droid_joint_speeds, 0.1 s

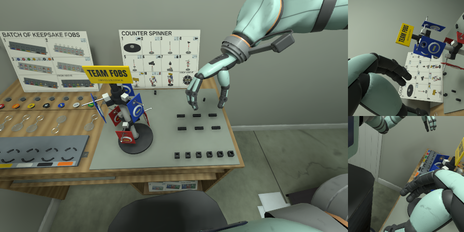R joints 131 79 -120 118 -33 70 118, 312 -136 311, -49 7 -87, 14 99 0, 49, tips 12 9 105, 20 70 106, 5 70 106. L joints -4 57 51 127 140 -94 -20, 332 365 311, 56 -20 -80, -30 85 -43, 49, tips 13 -9 105, 20 -70 106, 6 -70 105. Torso joints 290. Base. Head -10 48. Camera 109 -13 551, 60 -12 -79, -18 -98 1

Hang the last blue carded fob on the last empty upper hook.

done
